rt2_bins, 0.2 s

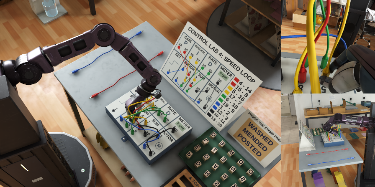R -166 -493 74, -48 12 -87, 11 99 8, 0, tips 16 36 103, 13 53 107, 6 37 53, -8 36 47, -18 35 43. Base. Camera -690 -292 1170, 49 -21 -85, -39 -92 1

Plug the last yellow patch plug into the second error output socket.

0 128 127 124 128 128 128 255 127 126 130 128 127 126 128 128 128 128 128 128 128 128 128 128 128 128
